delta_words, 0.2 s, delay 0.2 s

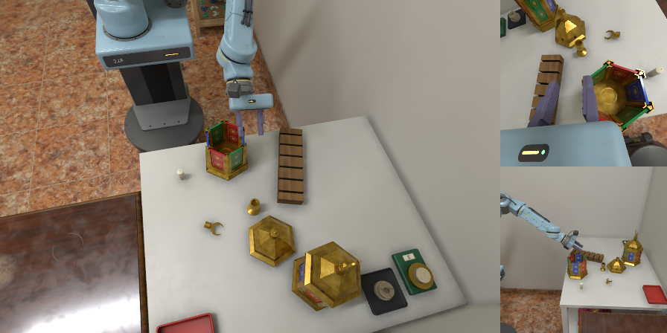R 10 554 398, 11 55 -83, -99 -1 -13, 38. Camera 707, 4 88 48, 100 -5 0

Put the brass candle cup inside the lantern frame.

R right 9 down 22 near 77 tipaway 4 ccw 13 tipleft 2
